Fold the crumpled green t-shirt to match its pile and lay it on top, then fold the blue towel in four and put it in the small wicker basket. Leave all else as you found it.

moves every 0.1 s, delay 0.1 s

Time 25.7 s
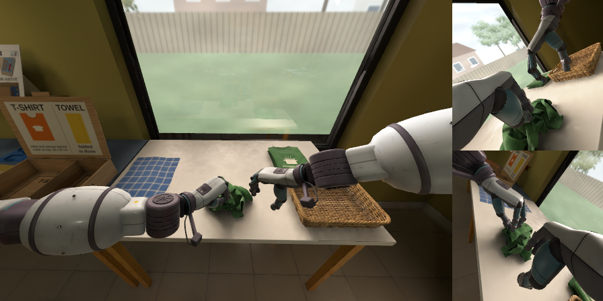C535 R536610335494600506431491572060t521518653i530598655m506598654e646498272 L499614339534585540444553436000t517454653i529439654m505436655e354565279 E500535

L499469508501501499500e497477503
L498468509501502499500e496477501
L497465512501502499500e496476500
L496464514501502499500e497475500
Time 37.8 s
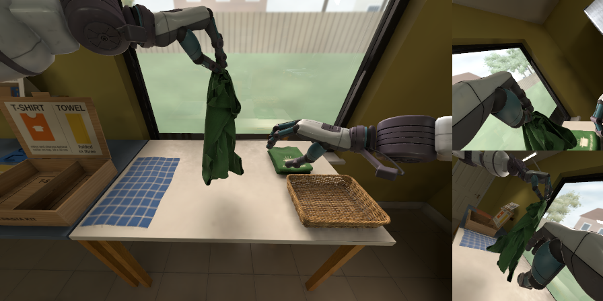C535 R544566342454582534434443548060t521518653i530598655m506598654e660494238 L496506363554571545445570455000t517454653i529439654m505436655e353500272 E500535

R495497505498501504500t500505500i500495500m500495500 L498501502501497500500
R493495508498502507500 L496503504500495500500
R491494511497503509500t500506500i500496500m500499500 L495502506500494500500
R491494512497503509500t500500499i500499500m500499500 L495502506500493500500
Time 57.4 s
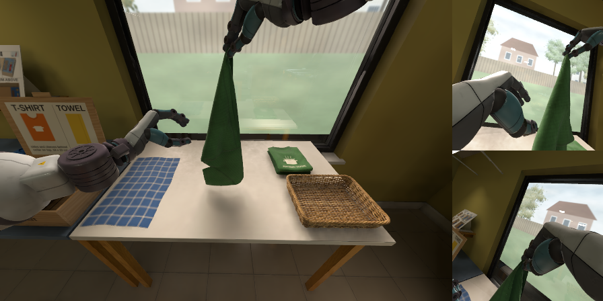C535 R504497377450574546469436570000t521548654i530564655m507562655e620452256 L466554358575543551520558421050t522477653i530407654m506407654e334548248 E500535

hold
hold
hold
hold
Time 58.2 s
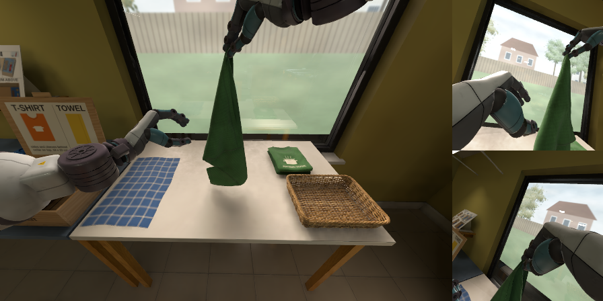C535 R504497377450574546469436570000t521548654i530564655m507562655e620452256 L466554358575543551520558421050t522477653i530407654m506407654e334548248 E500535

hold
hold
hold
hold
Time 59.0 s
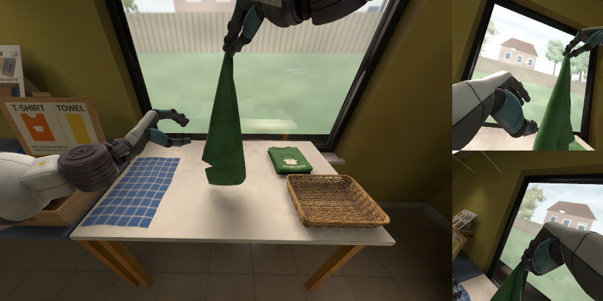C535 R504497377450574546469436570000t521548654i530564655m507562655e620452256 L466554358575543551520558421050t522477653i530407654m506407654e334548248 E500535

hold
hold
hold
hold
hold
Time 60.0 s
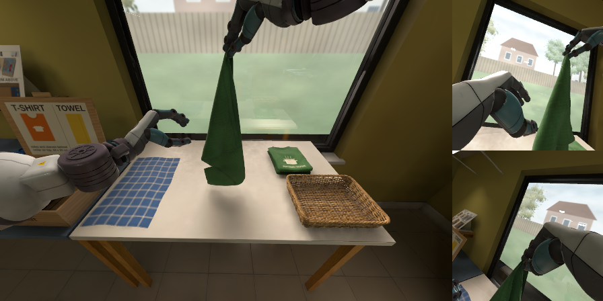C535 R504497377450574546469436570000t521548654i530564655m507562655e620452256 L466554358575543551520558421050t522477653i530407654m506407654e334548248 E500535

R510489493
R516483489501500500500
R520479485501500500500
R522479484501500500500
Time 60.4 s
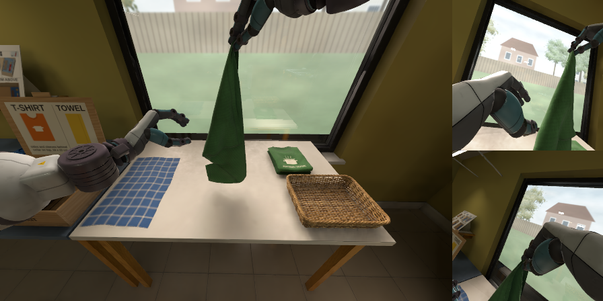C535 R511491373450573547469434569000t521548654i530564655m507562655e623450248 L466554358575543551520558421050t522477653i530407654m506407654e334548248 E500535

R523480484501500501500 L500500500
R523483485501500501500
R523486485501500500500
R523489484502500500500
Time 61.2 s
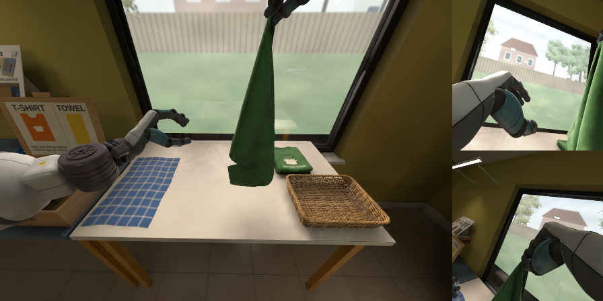C535 R531481359448569550471431566000t521548654i530564655m507562655e635453225 L465554358575543551520558421050t522477653i530407654m506407654e334548248 E500535

R525498483501500500500
R525498482502500500500
R526498482
R526498482501500501500
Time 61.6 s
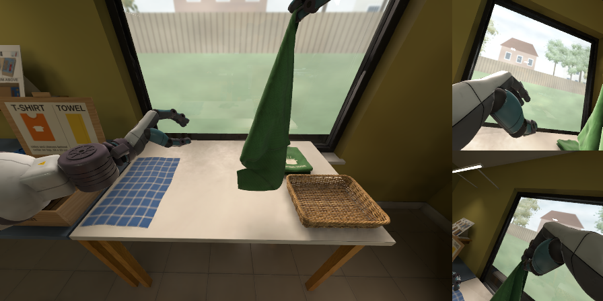C535 R542480351448568552471429564000t521548654i530564655m507562655e642458213 L465554358575543551520558421050t522477653i530407654m506407654e334548248 E500535

R526498482501500501500
R527499482501500500500
R527499482501500500500
R527499481502500500500e510517472
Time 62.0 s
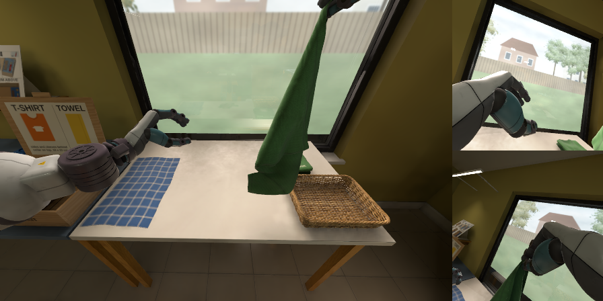C535 R554479343447566554472427562000t521548654i530564655m507562655e647465201 L466554358575543551520558421050t522477653i530407654m506407654e334548248 E500535

R526499481e510518473
R522500485501500500500e506513477
R516499490e502507483
R508500495e500503491 Le500497500
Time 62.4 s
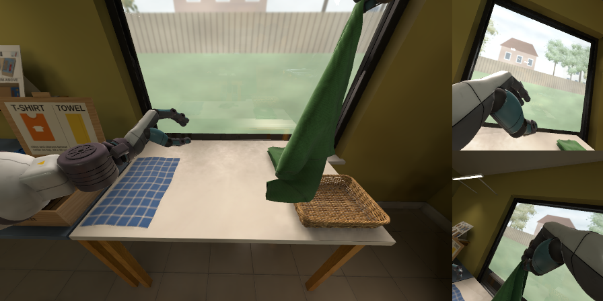C535 R563478337447564555473425561000t521548654i530564655m507562655e650471191 L465554358575543551520558421050t522477653i530407654m506407654e334548248 E500535

Re499499496
hold
hold
hold
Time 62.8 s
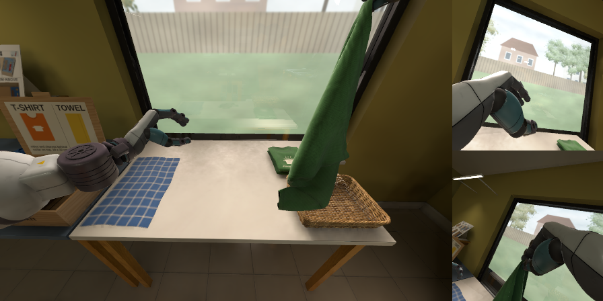C535 R564478336447565555472426561000t521548654i530564655m507562655e650471190 L466554358575543551520558421050t522477653i530407654m506407654e334547248 E500535

hold
hold
R499499501
R497497504500501500500
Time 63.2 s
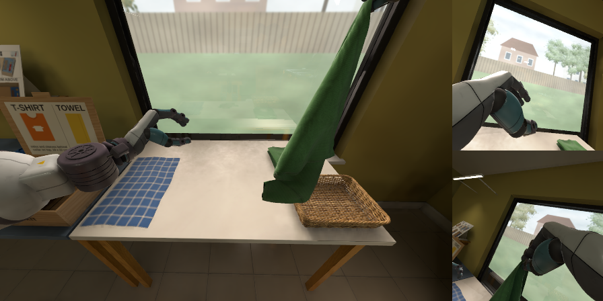C535 R564478336447565555472426561000t521548654i530564655m507562655e650471190 L466554358575543551520558421050t522477653i530407654m506407654e334547248 E500535

R496494507499502500500
R494492510499503500500
R491490513499504500500e485479507
R489489516499504500500e481475510
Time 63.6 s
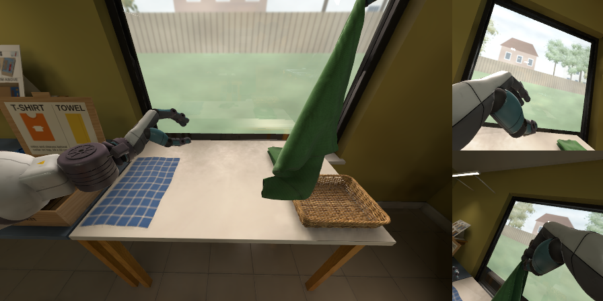C535 R561475341449565556475427563000t521548654i530564655m507562655e645464193 L466554358575543551520558421050t522477653i530407654m506407654e334547248 E500535

R487488519499505499500e478472512
R484488522499506499500e475471515
R481488524498507499500e471469517
R478491526498507500500e469470520
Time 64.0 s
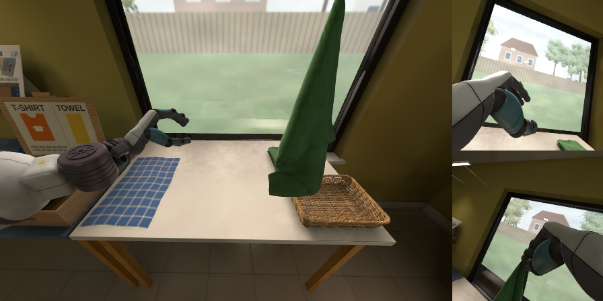C535 R555470350455568558479429567000t521548654i530564655m507562655e634451199 L466554358575543551520558421050t522477653i530407654m506407654e334547248 E500535

R475493527498507500500
R473497528498508499500
R471500526498508499500e485488532
R473504522498507500500e503503536
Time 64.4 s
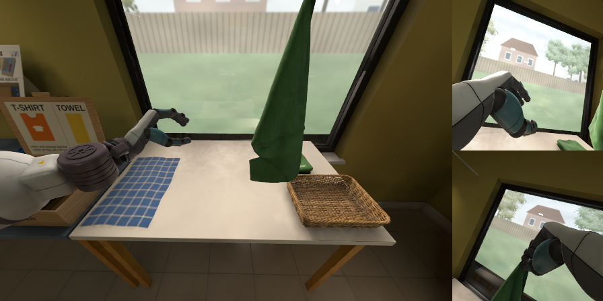C535 R546468360461570560485431571000t521548654i530564655m507562655e623442206 L466554358575543551520558421050t522477653i530407654m506407654e334547248 E500535

R479508518498505500500e513512538
R484508513499504500500e519518537
R486506510500504501500e519520534
R486507508500503501500e516519532
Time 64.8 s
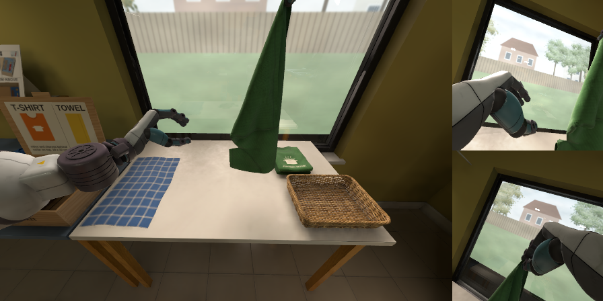C535 R536472368467572561491434574000t521548654i530564655m507562655e627446225 L465554358575543551520558421050t522477653i530407654m506407654e334547248 E500535

R485507507499502500500e512516529
R486507506499502500500e508514526
R488508505e505512522
R490508503499501500500e504510519
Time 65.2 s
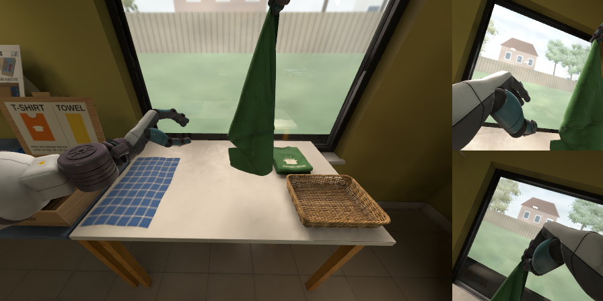C535 R530476371469573560493435576000t521548654i530564655m507562655e631452236 L466554358575543551520558421050t522477653i530407654m506407654e334547248 E500535

R491506503e503508516
R493505502500501500500e501506513
R494504502e501504509
R496502500e500502506
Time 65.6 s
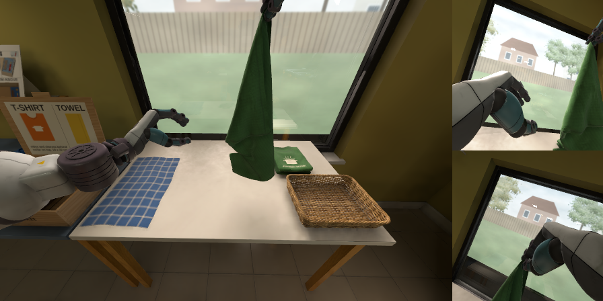C535 R527478372470574560494435576000t521548654i530564655m507562655e631454241 L466554358575543551520558421050t522477653i530407654m506407654e334547248 E500535

Re500501503
R500500500
R500500500499500500500
hold
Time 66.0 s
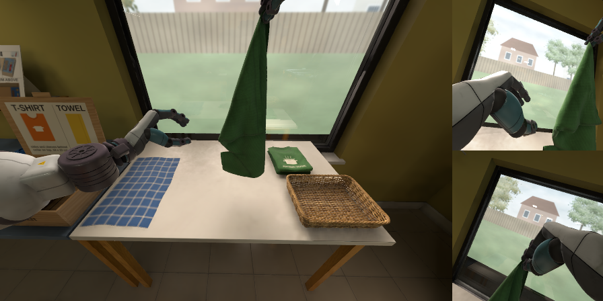C535 R527479372470574560494435576000t521548654i530564655m507562655e631455243 L465554358575543551520558421050t522477653i530407654m506407654e334547248 E500535

hold
hold
hold
hold
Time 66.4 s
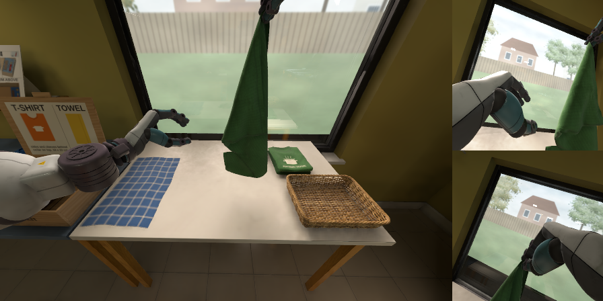C535 R527479372470574560494436577000t521548654i530564655m507562655e631455242 L466554358575543551520558421050t522477653i530407654m506407654e334547248 E500535

hold
hold
hold
hold
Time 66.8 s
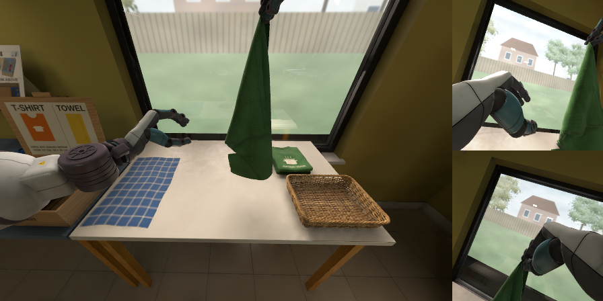C535 R527479372470574560494436577000t521548654i530564655m507562655e631455242 L466554358575543551520558421050t522477653i530407654m506407654e334547248 E500535

hold
hold
hold
hold
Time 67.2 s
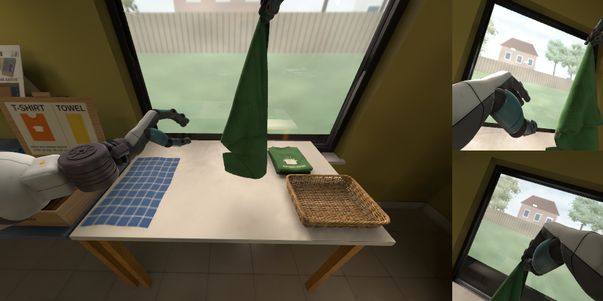C535 R527479372470574560494436577000t521548654i530564655m507562655e631455242 L466554358575543551520558421050t522477653i530407654m506407654e334547248 E500535

hold
hold
hold
hold
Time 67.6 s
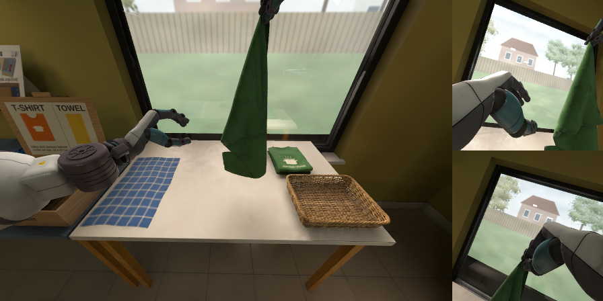C535 R527479372470574560494436577000t521548654i530564655m507562655e631455242 L466554358575543551520558421050t522477653i530407654m506407654e334547248 E500535

hold
hold
hold
hold
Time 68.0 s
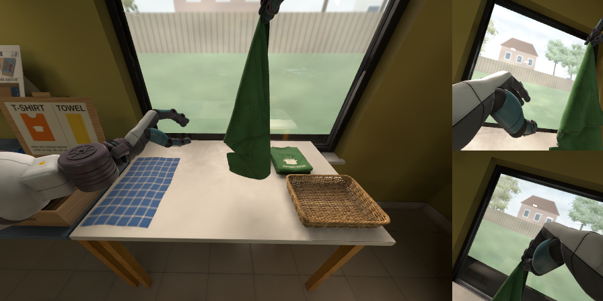C535 R527479372470574560494436577000t521548654i530564655m507562655e631455242 L466554358575543551520558421050t522477653i530407654m506407654e334547248 E500535

hold
hold
hold
hold
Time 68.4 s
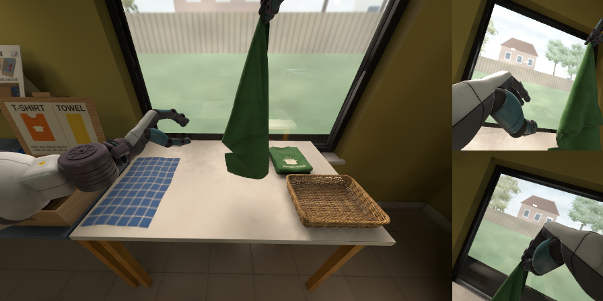C535 R527479372470574560494436577000t521548654i530564655m507562655e631455242 L466554358575543551520558421050t522477653i530407654m506407654e334547248 E500535

hold
hold
hold
hold
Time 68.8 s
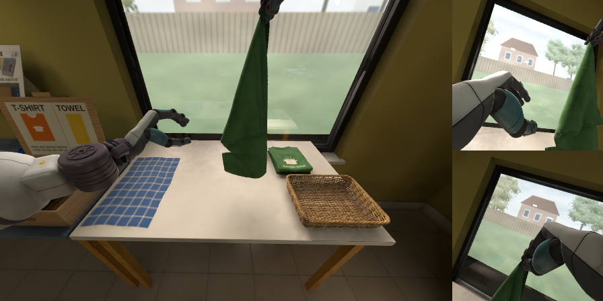C535 R527479372470574560494436577000t521548654i530564655m507562655e631455242 L466554358575543551520558421050t522477653i530407654m506407654e334547248 E500535

hold
hold
hold
hold
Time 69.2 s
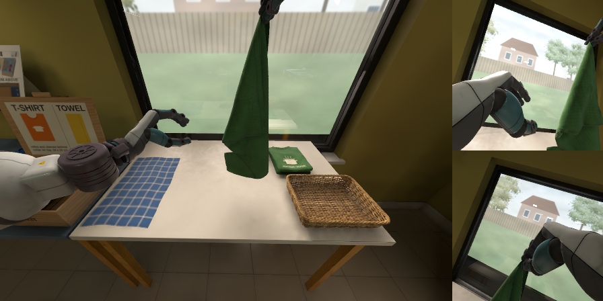C535 R527479372470574560494436577000t521548654i530564655m507562655e631455242 L466554358575543551520558421050t522477653i530407654m506407654e334547248 E500535

hold
hold
hold
hold
hold
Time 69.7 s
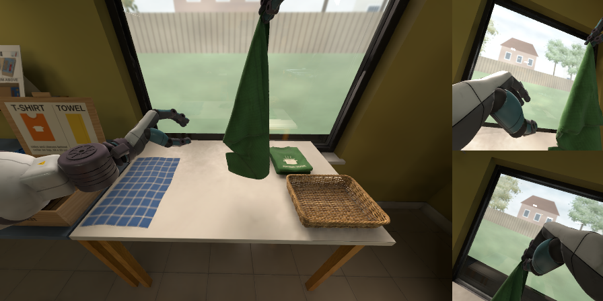C535 R527479372470574560494436577000t521548654i530564655m507562655e631455242 L466554358575543551520558421050t522477653i530407654m506407654e334547248 E500535

hold
hold
hold
hold
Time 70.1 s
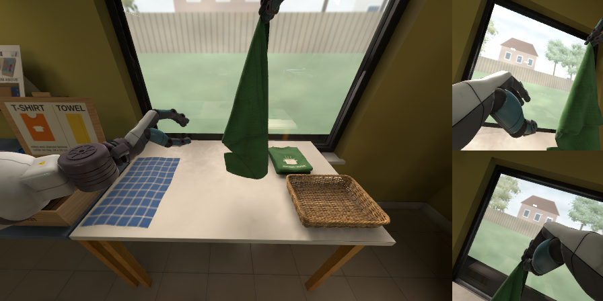C535 R527479372470574560494436577000t521548654i530564655m507562655e631455242 L466554358575543551520558421050t522477653i530407654m506407654e334547248 E500535

hold
hold
hold
hold
hold
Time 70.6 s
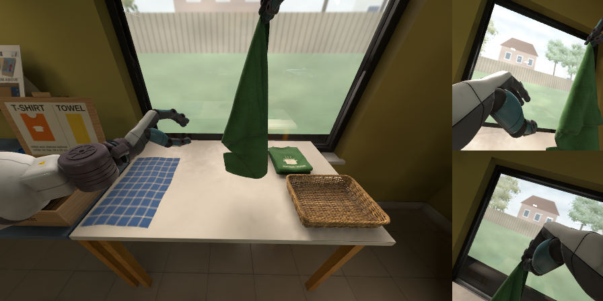C535 R527479372470574560494436577000t521548654i530564655m507562655e631455242 L466554358575543551520558421050t522477653i530407654m506407654e334547248 E500535

hold
R502500499
R504499498
R506497496501501500500e501499491
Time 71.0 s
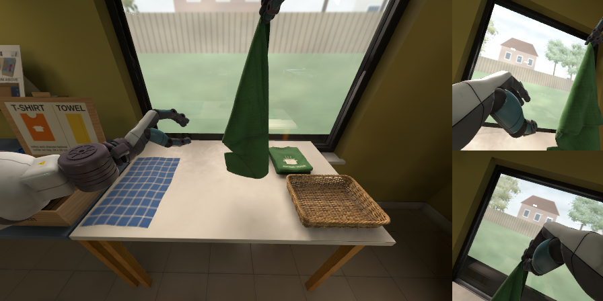C535 R527479372470574560494436577000t521548654i530564655m507562655e631455242 L466554358575543551520558421050t522477653i530407654m506407654e334547248 E500535

R509496495e501497487
R511496493501501500500e502496484
R513495492502501500500e502495481
R516495491e502495478
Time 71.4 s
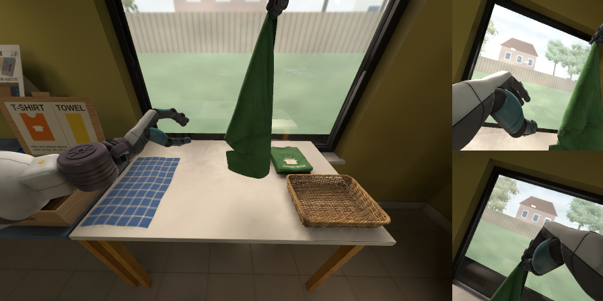C535 R531477369470573562496435575000t521548654i530564655m507562655e632454237 L466554358575543551520558421050t522477653i530407654m506407654e334547248 E500535

R519494489501501500500e503496475 L500500500
R520494488502502500500e503496473
R522495487502502500500e503496471
R523494486502501500500e502497469
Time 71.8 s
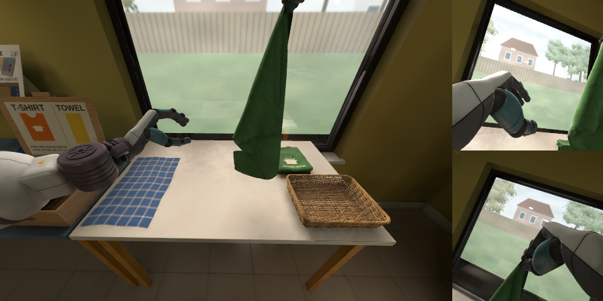C535 R540475365471571564497432573000t521548654i530564655m507562655e634452227 L465554358575543551520558421050t522477653i530407654m506407654e334547248 E500535

R524494484502502500500e502498467
R524495483502502500500e502499466
R525495483502502500500e502499466
R525496482502502500500e501500465
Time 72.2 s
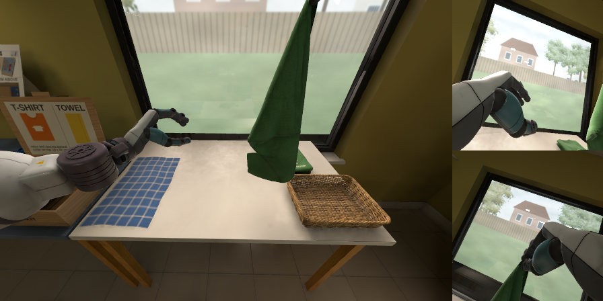C535 R552472357473568568499429571000t521548654i530564655m507562655e636452210 L465554358575543551520558421050t522477653i530407654m506407654e334547248 E500535

R525497482502502499500e501502465
R524497482502501499500e500503466
R523498481502501500500e500503467
R522499481502501500500e500504468
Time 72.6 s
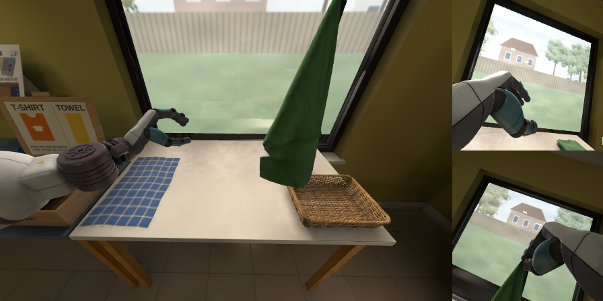C535 R561470350474566570500427568000t521548654i530564655m507562655e637454199 L465554358575543551520558421050t522477653i530407654m506407654e334547248 E500535

R521500482e500505471
R519501484501501500500e499506474
R516500485502501500500e499506476
R514501486e499505478
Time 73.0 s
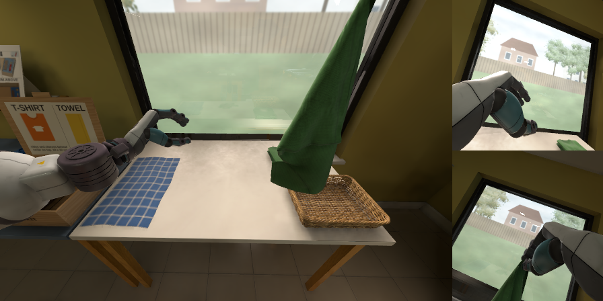C535 R570471343474564573501425566000t521548654i530564655m507562654e638458187 L465554358575543551520558421050t522477653i530407654m506407654e334547248 E500535

R512501488501501499500e499505481
R510502490e498504484
R508502492e498503487
R506500494501500500500e499502490
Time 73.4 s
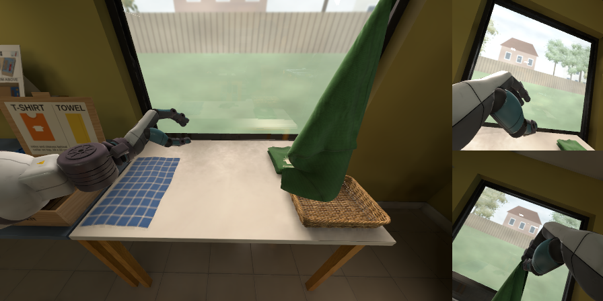C535 R575471337475563574501424565000t521548654i530564655m507562654e639461177 L465554358575543551520558421050t522477653i530407654m506407654e334547248 E500535

R504501496e499501493
Re499500497
hold
R500499500
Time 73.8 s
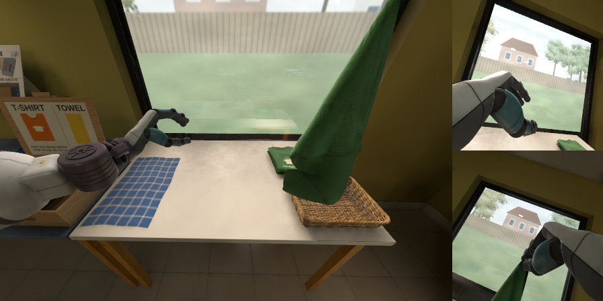C535 R576471336475562574501423564000t521548654i530564655m507562654e639462176 L465554358575543551520558421050t522477653i530407654m506407654e334547248 E500535

hold
hold
hold
hold
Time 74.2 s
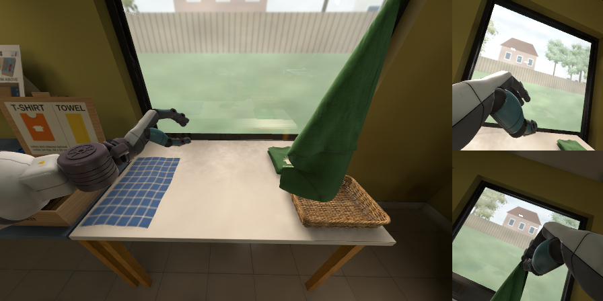C535 R576471336475562574501423564000t521548654i530564655m507562654e639462175 L465554358575543551520558421050t522477653i530407654m506407654e334547248 E500535

hold
hold
hold
R500500500
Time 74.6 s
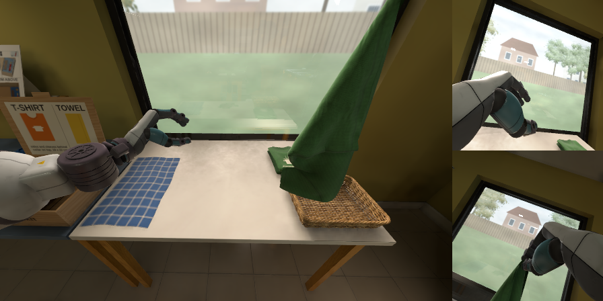C535 R576471336475562574501423564000t521548654i530564655m507562654e639461175 L465554358575543551520558421050t522477653i530407654m506407654e334547248 E500535

hold
hold
hold
hold
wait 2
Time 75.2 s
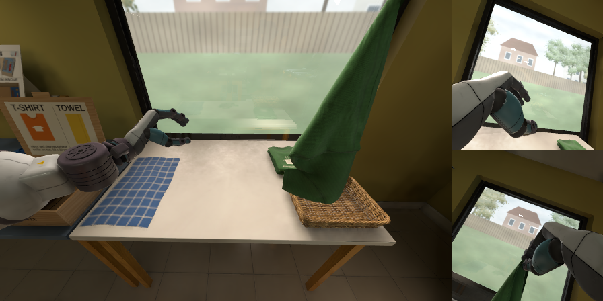C535 R576471336475562574501423564000t521548654i530564655m507562654e639462175 L465554358575543551520558421050t522477653i530407654m506407654e334547248 E500535

hold
hold
hold
hold
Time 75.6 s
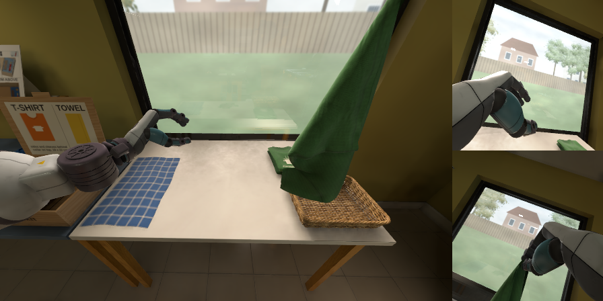C535 R576471336475562574501423564000t521548654i530564655m507562654e639462175 L465554358575543551520558421050t522477653i530407654m506407654e334547248 E500535

hold
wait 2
R502505498503498502500
R505511496507495504500
R509514496509494504500
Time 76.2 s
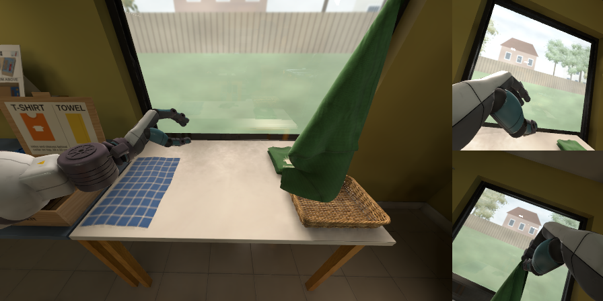C535 R577472335473559576501421562000t521548654i530564655m507562654e649473179 L466554358575543551521558421050t522477653i530407654m506407654e335547248 E500535

R508513497508494504500
R502508499505496503500
R497502499
hold
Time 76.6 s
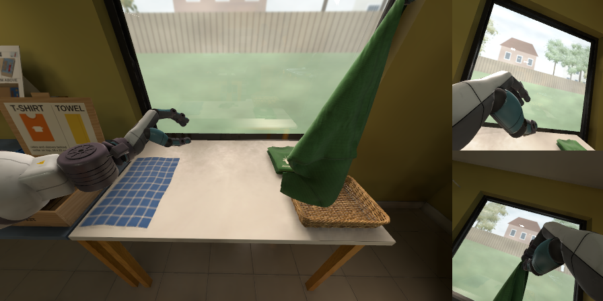C535 R578477334465550579501416554000t521548654i530564655m507562654e659491184 L465554358575543551520558421050t522477653i530407654m506407654e333547248 E500535

hold
R501500500
hold
R502501501
